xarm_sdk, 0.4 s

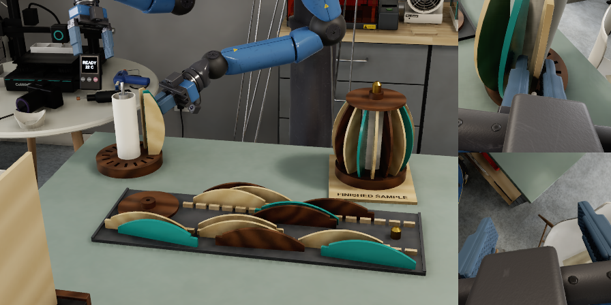R 549 24 1071, 3 53 -85, 85 43 31, 94. L 456 273 976, 87 37 -32, 39 -92 0, 17. Base. Camera 755 1780 1593, -28 -85 -43, -94 33 -2
right.set_servo_cartesian([549.1, 23.7, 1071.4, 160.1, -25.9, 126.1])
right.set_gripper_position(850)
left.set_servo_cartesian([456.0, 272.8, 976.2, 179.6, -71.1, 23.2])
left.set_gripper_position(154)
base.move(0.0, 0.0, 0.0)

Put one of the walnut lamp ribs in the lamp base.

right.set_servo_cartesian([548.8, 23.1, 1071.8, 160.1, -25.9, 126.1])
left.set_servo_cartesian([427.7, 262.2, 993.4, 181.6, -70.1, 21.2])
left.set_gripper_position(0)
base.move(-0.2, -0.2, 0.0)
